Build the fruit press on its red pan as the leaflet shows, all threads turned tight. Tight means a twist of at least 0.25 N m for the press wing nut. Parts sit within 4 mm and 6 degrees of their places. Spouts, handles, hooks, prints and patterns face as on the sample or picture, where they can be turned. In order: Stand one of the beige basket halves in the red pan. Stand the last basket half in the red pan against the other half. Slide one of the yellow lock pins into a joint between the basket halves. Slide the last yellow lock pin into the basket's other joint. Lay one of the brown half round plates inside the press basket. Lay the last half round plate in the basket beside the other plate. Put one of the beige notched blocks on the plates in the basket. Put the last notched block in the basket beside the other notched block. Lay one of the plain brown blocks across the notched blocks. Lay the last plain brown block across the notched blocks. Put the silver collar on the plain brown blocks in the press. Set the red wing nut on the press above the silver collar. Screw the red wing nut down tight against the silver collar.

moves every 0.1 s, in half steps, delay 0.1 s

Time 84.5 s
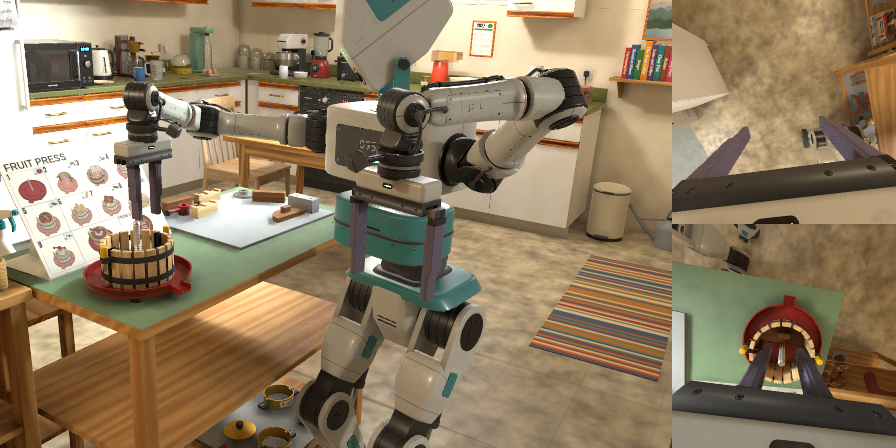C518 R396615606500600500449500414045e416571675 L525601485500600500427500569128e591530521

B500500470
L498500501 B500500455
R497500503 L496500501 B500500443
R499500504 B500500435
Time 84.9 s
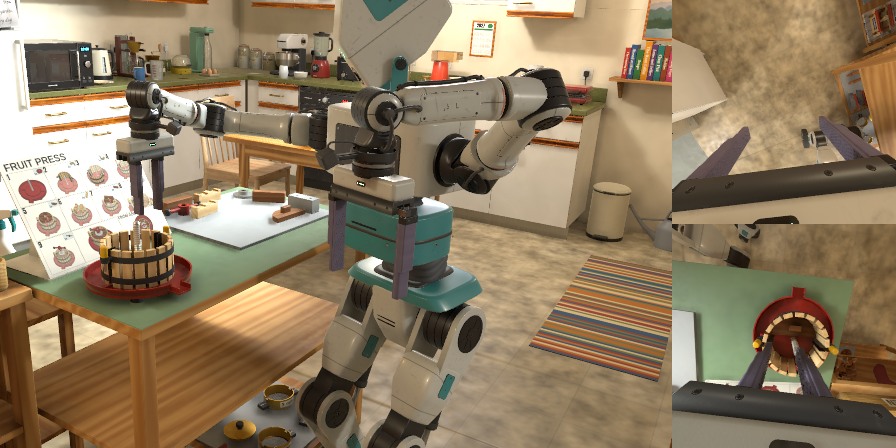C518 R394615619500600500442500419045e420571686 L512601487500600500433500575128e581531517

B500500431
B500500432
R500500500 L500500500 B500500436
L500500500 B500500445
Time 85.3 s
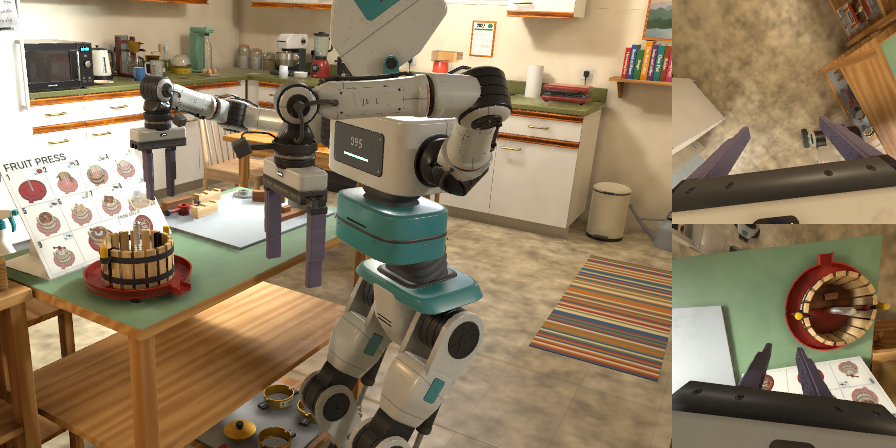C518 R394615651500600500426500433045e433571711 L482601497500600500450500587128e556530513

B500500456
R500500498 L502500500 B500500471
R499500496 B500500487
L503500495
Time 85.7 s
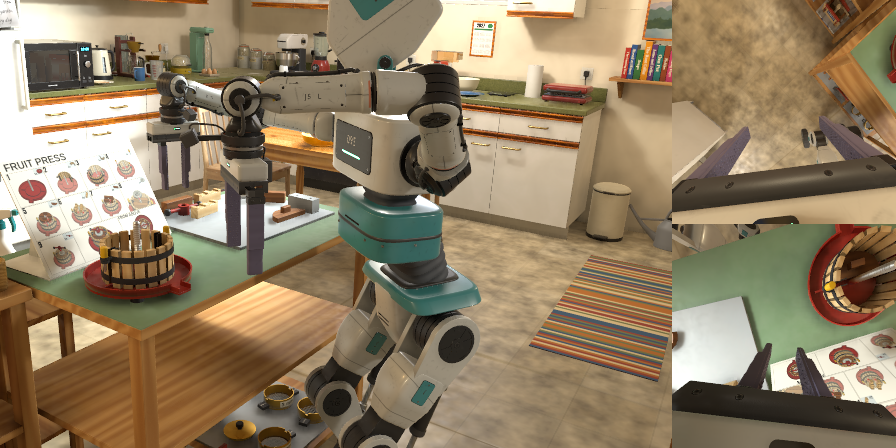C518 R397615672500600500418500443045e445571726 L464601507500600500463500593128e538530512

hold
hold
R500500500
hold
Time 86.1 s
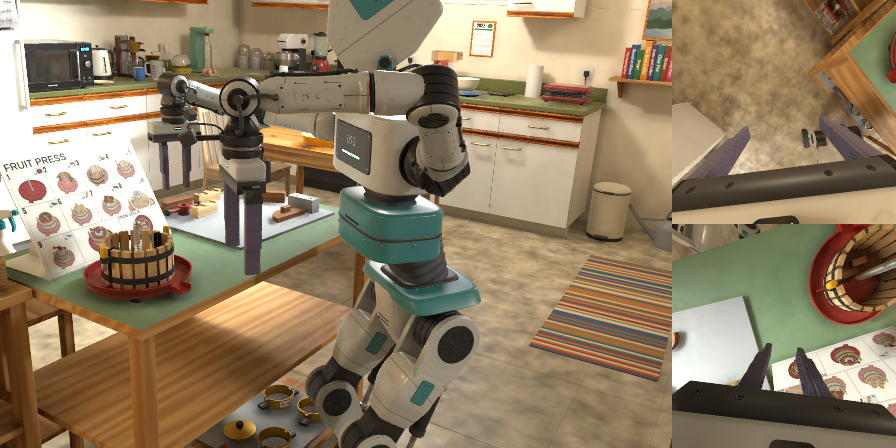C518 R397615672500600500417500444045e445571726 L464601507500600500463500593128e539531512

hold
R508494509e506490509
R518490519500498500500e514482522
R535494539500494500500
R548500555500492500500
